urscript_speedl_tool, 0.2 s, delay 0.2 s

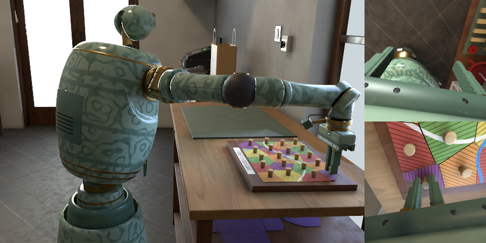R 439 398 910, 0 100 0, -13 0 99, 14. L -241 752 1620, 0 100 -1, 100 0 -8, 110. Base. Camera 1243, 0 28 96, 100 -2 0

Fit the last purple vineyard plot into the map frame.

speedl(in_tool([0.002, -0.003, 0.004, 0.00, 0.00, 0.02]), a=5) # right
rq_move(254) # right
speedl(in_tool([0.000, 0.000, 0.000, 0.00, 0.00, 0.00]), a=5) # left
rq_move(0) # left
set_base([0.000, 0.000, 0.00])
